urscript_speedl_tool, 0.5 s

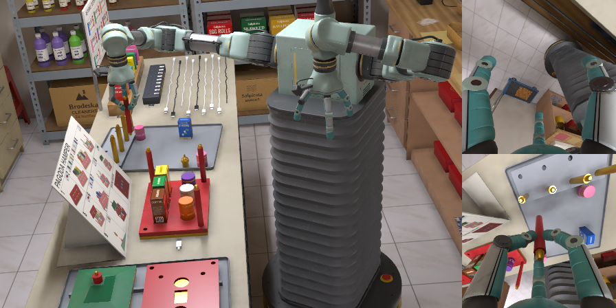R -428 902 2010, 0 100 0, 78 0 63, 12, tips 0 -13 146, 13 7 146, -13 7 146. L 189 795 1575, 0 100 0, -87 0 49, 142, tips 0 82 147, 71 -41 147, -71 -41 147. Base. Camera 1124, -4 49 87, 100 8 0

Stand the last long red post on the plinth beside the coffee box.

speedl(in_tool([0.001, 0.002, -0.001, 0.00, 0.00, 0.00]), a=5) # right
rq_move(255) # right
set_thumb([0.000, 0.000, 0.000]) # right
set_index([0.000, 0.000, 0.000]) # right
set_middle([0.001, 0.003, 0.001]) # right
speedl(in_tool([-0.002, 0.000, -0.001, 0.00, 0.00, 0.00]), a=5) # left
rq_move(0) # left
set_thumb([0.000, 0.000, 0.000]) # left
set_index([0.000, 0.000, 0.000]) # left
set_middle([0.000, 0.000, 0.000]) # left
set_base([0.084, 0.041, 0.059])
